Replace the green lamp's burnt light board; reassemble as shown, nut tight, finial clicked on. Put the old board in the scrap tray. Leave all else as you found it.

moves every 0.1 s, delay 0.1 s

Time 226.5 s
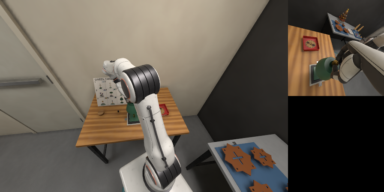C543 R476636382501600502581500442009t525545654i525587656m509564589r486560580l469559572e497543309

R498501500498551502500
R499500501499550502500
R500500501499548502500
R500500501499541502500
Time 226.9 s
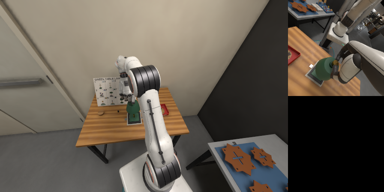C543 R476637382502600501518500402010t525545654i525587656m509564589r486560580l469559572e500548320

R500499501500533502500
R500499500500519503500
R500499499500507503500
hold
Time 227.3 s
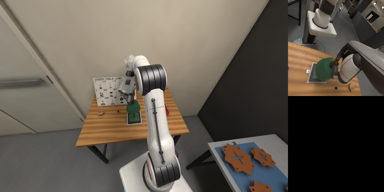C543 R475637383501600499478500403010t524544654i525587656m509564589r486560580l469559572e505547321

hold
Rt501505499i501496498r500501499
Rt500502499i500498499
Rt500499500i500501500r500499500
Rt500499500r500499500
Rt500498500i500502500
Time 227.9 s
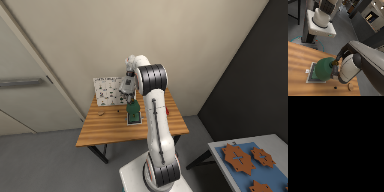C543 R475637382500600500478500402011t524543654i525588656m509564589r486560580l469559572e506547321

Rt500498500i500502500
Rt500497500i500503500
hold
Rt500499500i499502500m500499506r500498503l500498505
Rm500499508r500498509l500498504
R501500499i499502500m500499508r500498507l501498508
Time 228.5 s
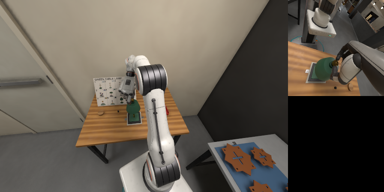C543 R475637382500600500478500402016t524540654i525591656m509564590r486559580l469558573e506547321

R501501498500494500500t500498500i500503500m500500508r500499505
R501502497501487500500m500499508r500500503l501500505
R500501497501479500500r500500503l500500502
R501500497500470500500t500500501r500500503l500500503
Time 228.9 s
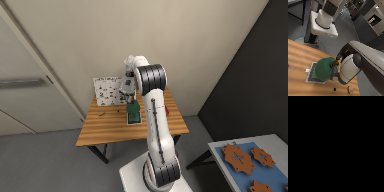C543 R475638382500600500487500401018t524539654i524594656m509562602r486557588l470556581e505547321

R501500497500460499500m500500501r500500503
R501500497500452499500r500500503
R501500497500448499500l501499501
R501500498501447499500
